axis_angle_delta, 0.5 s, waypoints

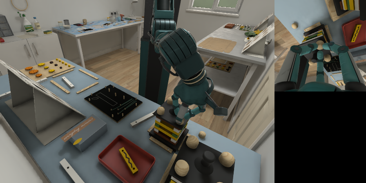R 538 153 168, -11 -5 -99, 19 -98 2, 17, tips 0 -17 151, 14 8 152, -15 9 153. Base. Camera 899 75 501, -80 -17 -58, -23 97 3

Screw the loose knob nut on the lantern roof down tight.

position: -0.1 0.1 -1.0; rotation: -0.13 0.00 -0.99 6.6; gripper: 1.5; thumb: 0.0 0.0 0.1; index: -0.1 -0.1 0.1; middle: 0.2 -0.1 0.0
base: 0.0 0.0 0.0
